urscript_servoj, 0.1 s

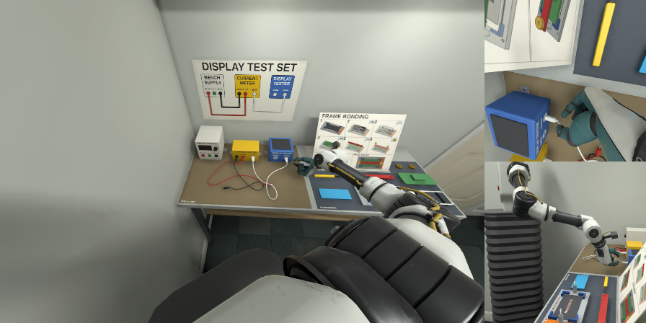R joints -12 61 84 79 -42 136, 434 -553 64, 87 38 -31, -22 -27 -94, 6, tips 15 31 124, 15 62 125, 6 44 74, -10 40 66, -21 39 60. Torso joints 455. Base. Head -28 48. Camera 60 -44 704, 59 -31 -74, -46 -89 0
servoj([-0.2134, 1.0656, 1.4725, 1.3746, -0.7382, 2.3824])
rq_move(238)
set_thumb([0.015, 0.031, 0.124])
set_index([0.015, 0.062, 0.125])
set_middle([0.006, 0.044, 0.074])
set_ring([-0.010, 0.040, 0.066])
set_little([-0.021, 0.039, 0.060])
set_torso([0.455])
set_base([0.000, 0.000, 0.0000])
set_head([-0.4825, 0.8377])

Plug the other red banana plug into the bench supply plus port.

servoj([-0.3414, 1.1660, 1.6310, 1.1793, -0.7156, 2.6395])
set_base([0.000, 0.000, 0.0005])
